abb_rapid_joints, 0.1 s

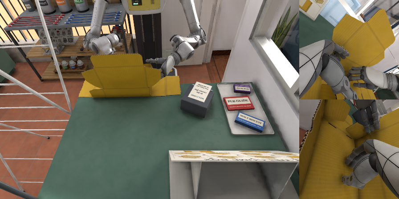R joints 39 23 -27 99 43 -78 -24, 701 -104 21, 24 -10 -97, 43 90 2, 32, tips 15 27 134, 25 75 136, 6 74 135, -11 75 131. L joints 26 22 -20 105 61 -42 65, 682 31 115, -2 -99 -15, -100 1 9, 104, tips 7 21 129, 25 -112 135, 7 -113 135, -12 -113 132. Torso joints 633. Base. Camera 1401 107 690, -66 -7 -75, -3 100 -7
T_ROB_R: MoveAbsJ [38.8,22.6,-26.5,98.8,43.0,-78.1,-24.3], vmax, fine, tool0;
T_ROB_R: g_MoveTo 31.5;
T_ROB_R: Set_thumb [14.7,26.8,133.8];
T_ROB_R: Set_index [24.7,74.6,135.9];
T_ROB_R: Set_middle [6.5,74.4,135.1];
T_ROB_R: Set_ring [-11.2,75.3,131.4];
T_ROB_L: MoveAbsJ [25.9,22.2,-19.9,104.7,61.3,-41.9,64.5], vmax, fine, tool0;
T_ROB_L: g_MoveTo 103.7;
T_ROB_L: Set_thumb [7.4,20.9,128.9];
T_ROB_L: Set_index [24.6,-112.5,134.7];
T_ROB_L: Set_middle [6.7,-112.9,135.5];
T_ROB_L: Set_ring [-12.3,-112.9,132.3];
Set_torso [633.4];
Set_base [0.0,0.0,0.0];

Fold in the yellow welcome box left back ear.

T_ROB_R: MoveAbsJ [38.7,22.4,-27.5,97.4,42.1,-78.1,-24.5], vmax, fine, tool0;
T_ROB_R: g_MoveTo 35.9;
T_ROB_R: Set_thumb [14.3,27.3,133.8];
T_ROB_R: Set_index [26.6,83.5,137.0];
T_ROB_R: Set_middle [6.4,74.5,135.0];
T_ROB_L: MoveAbsJ [24.3,22.2,-20.2,105.9,61.2,-41.7,64.5], vmax, fine, tool0;
T_ROB_L: Set_thumb [7.0,21.1,128.9];
T_ROB_L: Set_index [24.6,-112.0,134.7];
T_ROB_L: Set_middle [6.7,-113.1,135.5];
T_ROB_L: Set_ring [-12.3,-113.9,132.3];
Set_torso [632.4];
Set_base [-0.1,0.0,0.0];
